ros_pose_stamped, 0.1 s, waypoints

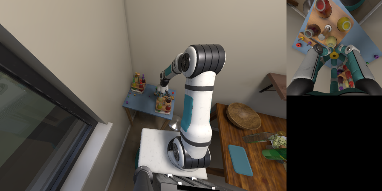R 545 82 181, 0 1 -100, 41 91 1, 21, tips 0 -18 146, 18 -5 146, 11 15 146, -11 15 146, -18 -6 146. Base. Camera 13 194 945, 55 6 -83, 10 -99 0
pose: {position: {x: 0.5446, y: 0.0816, z: 0.1814}, orientation: {x: -0.207, y: -0.978, z: -0.004, w: 0.000}}
gripper: {position: 0.0210}
thumb: {thumb_x: 0.0000, thumb_y: -0.0182, thumb_z: 0.1460}
index: {index_x: 0.0175, index_y: -0.0055, index_z: 0.1459}
middle: {middle_x: 0.0114, middle_y: 0.0153, middle_z: 0.1459}
ring: {ring_x: -0.0109, ring_y: 0.0146, ring_z: 0.1464}
little: {little_x: -0.0180, little_y: -0.0060, little_z: 0.1461}
base: {forward: 0.0000, left: 0.0000, turn_left: 0.000}

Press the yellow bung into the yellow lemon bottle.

pose: {position: {x: 0.5473, y: 0.0721, z: 0.1746}, orientation: {x: -0.205, y: -0.979, z: -0.002, w: -0.001}}
gripper: {position: 0.0067}
thumb: {thumb_x: 0.0000, thumb_y: -0.0104, thumb_z: 0.1419}
index: {index_x: 0.0065, index_y: -0.0026, index_z: 0.1399}
middle: {middle_x: 0.0044, middle_y: 0.0073, middle_z: 0.1410}
ring: {ring_x: -0.0039, ring_y: 0.0056, ring_z: 0.1403}
little: {little_x: -0.0070, little_y: -0.0010, little_z: 0.1401}
base: {forward: -0.0001, left: -0.0007, turn_left: 0.000}
